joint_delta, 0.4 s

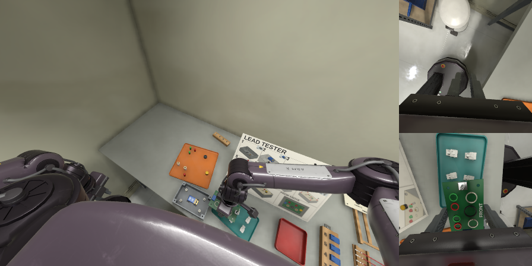R joints 75 18 -111 113 -72 -24 106, 285 -32 96, 0 0 -100, -98 20 0, 75. L joints 70 132 -110 134 -55 -13 2, 131 450 159, 0 0 -100, 99 12 0, 19. Torso joints 828. Base. Head 20 50. Camera 125 29 754, 60 22 -77, 34 -94 0

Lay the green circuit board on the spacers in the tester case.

R515298483366514563543492 L500499498500502498500500 T501 B500500500
